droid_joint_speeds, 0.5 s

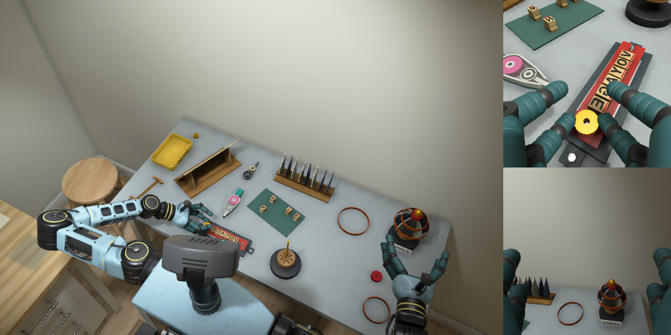R joints 18 46 60 140 -99 93 -78, 369 -389 459, 98 19 -9, 18 -98 -7, 112, tips 19 -66 131, 19 66 131, -19 66 131, -19 -66 131. L joints 78 102 -111 127 142 -27 3, 377 242 63, 42 -73 -54, -87 -50 0, 32, tips 19 24 131, 19 -24 131, -19 -19 136, -19 18 137. Torso joints 696. Base. Camera -180 -255 1366, 52 29 -80, 47 -88 -1

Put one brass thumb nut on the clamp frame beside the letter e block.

[0.00, 0.00, 0.00, 0.00, 0.00, 0.00, 0.00, 0.00, 0.000, 0.000, 0.000, 0.000, 0.000, 0.000, 0.000, 0.000, 0.000, 0.000, 0.000, 0.000, 0.00, -0.03, -0.04, -0.03, 0.04, 0.03, -0.07, 0.71, 0.000, 0.000, 0.000, 0.000, 0.000, 0.000, 0.000, 0.000, 0.000, 0.000, 0.000, 0.000, 0.000, 0.000, 0.000, 0.000]
